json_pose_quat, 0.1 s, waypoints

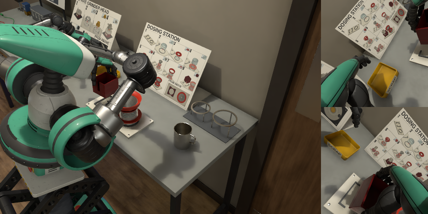R 365 203 154, -7 -6 -100, 97 23 -8, 79, tips 15 -3 125, 21 92 126, 4 92 125, -13 92 122, -27 91 108. L 402 421 162, 1 -1 -100, -92 40 -1, 96, tips 15 30 113, 21 -123 113, 4 -124 114, -12 -124 111, -29 -119 91. Base. Camera -152 -876 957, 48 60 -64, 78 -62 0
{"right": {"position": [0.365, 0.203, 0.154], "rotation": [0.009, -0.620, -0.783, 0.044], "gripper": 0.079, "thumb": [0.015, -0.003, 0.125], "index": [0.021, 0.092, 0.126], "middle": [0.004, 0.092, 0.125], "ring": [-0.013, 0.092, 0.122], "little": [-0.027, 0.091, 0.108]}, "left": {"position": [0.402, 0.421, 0.162], "rotation": [0.001, -0.548, 0.837, -0.004], "gripper": 0.096, "thumb": [0.015, 0.030, 0.113], "index": [0.021, -0.123, 0.113], "middle": [0.004, -0.124, 0.114], "ring": [-0.012, -0.124, 0.111], "little": [-0.029, -0.119, 0.091]}, "base": [0.000, 0.000, 0.000]}

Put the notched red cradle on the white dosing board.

{"right": {"position": [0.363, 0.207, 0.100], "rotation": [0.011, -0.659, -0.751, 0.046], "gripper": 0.065, "thumb": [0.012, 0.022, 0.126], "index": [0.021, 0.078, 0.126], "middle": [0.004, 0.084, 0.125], "ring": [-0.013, 0.087, 0.122], "little": [-0.027, 0.092, 0.108]}, "left": {"position": [0.402, 0.420, 0.164], "thumb": [0.015, 0.030, 0.112], "ring": [-0.013, -0.124, 0.110], "little": [-0.029, -0.120, 0.090]}}
